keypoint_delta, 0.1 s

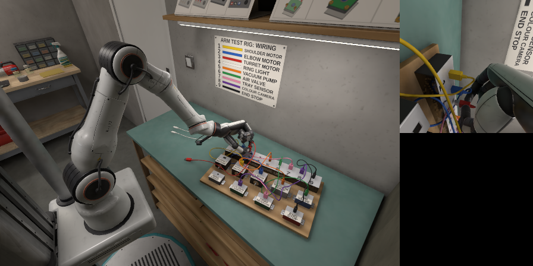R 202 644 703, 69 55 -47, 58 -3 82, 0, tips 25 52 154, 26 80 157, 9 64 89, -14 61 79, -31 59 72. Base. Camera 731, -4 60 80, 100 7 0

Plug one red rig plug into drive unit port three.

R500504500498501497503500504t503520489i504481488m500500500r500500500l501500500 B500500500
